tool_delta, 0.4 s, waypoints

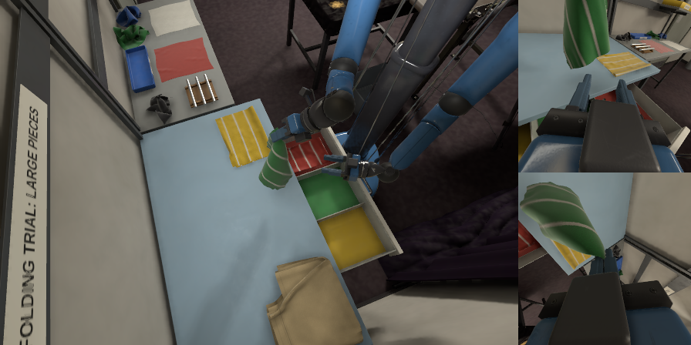R 30 658 414, -67 74 8, -71 -60 -36, 6. L 230 880 424, -95 17 26, 26 0 97, 48. Base. Camera 1826, -4 91 41, 100 4 0

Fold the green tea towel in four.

R500500499500500500494 L500500500 B500500500
